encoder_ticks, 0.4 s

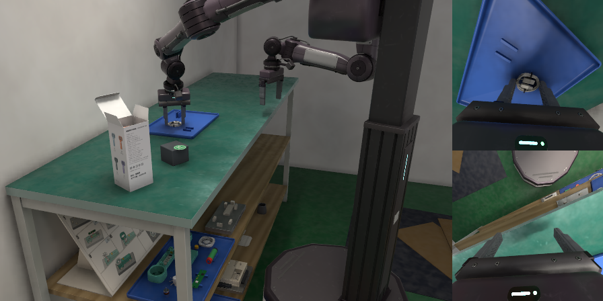R joints -6 -6 0 107 -30 -102 28, 410 -167 61, 0 0 -100, 0 100 0, 110. L joints 64 30 -86 57 -58 -10 72, 598 192 22, 16 -14 -98, 64 77 0, 50. Torso joints 820. Base. Camera -417 1181 473, 57 -73 -38, -79 -62 0
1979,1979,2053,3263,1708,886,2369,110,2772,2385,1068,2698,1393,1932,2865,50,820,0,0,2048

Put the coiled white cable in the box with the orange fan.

1978,1979,2053,3264,1707,886,2369,110,2788,2408,1083,2744,1361,1921,2886,43,820,0,0,2048
